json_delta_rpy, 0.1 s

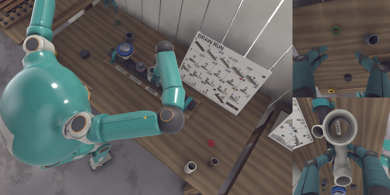R 504 -163 211, 1 1 -100, -98 -18 -1, 23, tips 0 -20 144, 12 20 146, -12 20 146. L 585 463 165, 1 0 -100, 9 -100 0, 69, tips 0 44 145, 12 -43 146, -12 -42 146. Base. Camera 128 -568 1101, 26 37 -89, 82 -57 1

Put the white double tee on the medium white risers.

{"right": {"position": {"x": 1.1, "y": 0.1, "z": 1.3}, "rotation": {"roll": -0.1, "pitch": -0.2, "yaw": 0.8}, "grip": 0.06}}
